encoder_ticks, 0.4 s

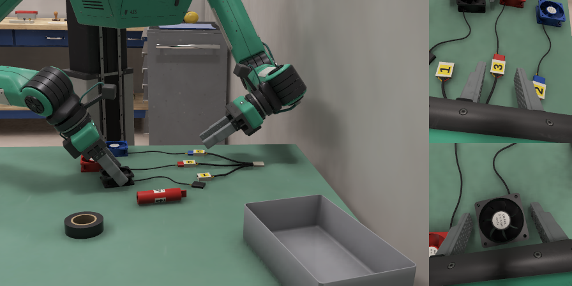R joints -27 44 8 119 -110 66 -51, 384 -348 23, 30 51 -81, 86 -51 -1, 78. L joints 32 2 -47 78 79 -89 101, 449 -146 60, -52 -64 -57, -77 64 -1, 39. Torso joints 762. Base. Camera 1173 -978 394, -62 73 -30, 76 65 2
1743,2545,2143,3403,793,2797,1469,78,2414,2068,1508,2934,2950,1030,3192,39,762,0,0,2048

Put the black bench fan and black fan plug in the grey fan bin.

1743,2547,2143,3402,798,2798,1464,72,2414,2068,1508,2934,2950,1030,3192,39,762,0,0,2048
